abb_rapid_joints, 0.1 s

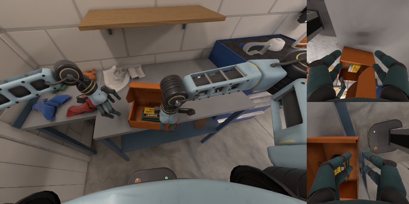R joints 102 39 -100 132 -89 83 104, 331 -86 92, 6 -2 -100, -98 19 -6, 26, tips 18 -22 131, 19 20 131, -19 21 131, -19 -21 130. L joints 98 61 -97 118 -75 69 58, 428 145 116, 2 -38 -93, 100 8 -1, 75, tips 19 46 131, 19 -46 131, -19 -46 131, -19 46 131. Torso joints 643. Base. Head -6 52. Camera 129 -6 515, 61 -7 -79, -10 -99 0
T_ROB_R: MoveAbsJ [101.8,38.6,-100.2,132.0,-88.6,83.1,103.6], vmax, fine, tool0;
T_ROB_R: g_MoveTo 25.9;
T_ROB_R: Set_thumb [18.4,-21.7,130.8];
T_ROB_R: Set_index [18.6,20.4,130.6];
T_ROB_R: Set_middle [-18.6,20.7,130.5];
T_ROB_R: Set_ring [-18.6,-20.9,130.5];
T_ROB_L: MoveAbsJ [97.9,61.3,-96.9,117.6,-75.0,69.1,58.5], vmax, fine, tool0;
T_ROB_L: g_MoveTo 75.2;
T_ROB_L: Set_thumb [18.6,45.8,130.7];
T_ROB_L: Set_index [18.6,-45.6,131.3];
T_ROB_L: Set_middle [-18.6,-46.1,130.9];
T_ROB_L: Set_ring [-18.6,45.9,130.8];
Set_torso [642.6];
Set_base [0.0,0.0,0.0];
Set_head [-6.0,52.0];

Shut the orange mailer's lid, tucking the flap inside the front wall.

T_ROB_R: MoveAbsJ [98.8,38.3,-103.3,132.0,-94.0,80.6,104.8], vmax, fine, tool0;
T_ROB_R: g_MoveTo 26.3;
T_ROB_R: Set_thumb [18.4,-21.9,131.2];
T_ROB_R: Set_index [18.6,21.3,131.0];
T_ROB_R: Set_middle [-18.6,21.1,130.9];
T_ROB_R: Set_ring [-18.6,-21.4,130.8];
T_ROB_L: MoveAbsJ [98.5,62.2,-96.5,117.6,-74.3,70.4,57.8], vmax, fine, tool0;
T_ROB_L: g_MoveTo 75.7;
T_ROB_L: Set_thumb [18.6,45.3,130.7];
T_ROB_L: Set_index [18.6,-45.0,131.3];
T_ROB_L: Set_middle [-18.6,-46.0,131.0];
T_ROB_L: Set_ring [-18.6,46.3,130.8];
Set_base [-0.1,0.0,0.0];
